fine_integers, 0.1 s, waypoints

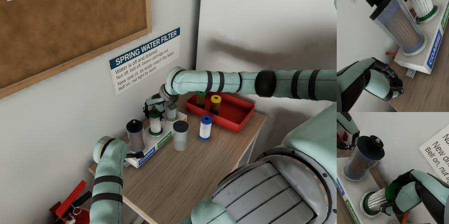R 555 120 117, 0 0 -100, 81 59 0, 37, tips 12 12 105, 17 62 106, 3 61 106. L 489 317 40, 0 0 -100, -99 14 0, 20, tips 13 -23 104, 18 -55 104, 4 -56 105. Base. Camera -13 420 670, 65 -42 -64, -55 -84 -1
55511,12013,11711,14264,27945,40,3674,1207,1219,10458,1746,6193,10562,315,6113,10566,48862,31689,3955,20606,-23682,-32,2001,1292,-2293,10380,1826,-5463,10450,357,-5645,10486,0,0,0

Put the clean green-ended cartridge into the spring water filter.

55520,11997,11665,14175,28050,-6,3983,1199,1101,10464,1775,6412,10584,301,6326,10562,48840,31668,3930,20739,-23566,-47,592,1588,-4579,9497,1793,-4196,9976,414,-4653,10096,-29,2,1
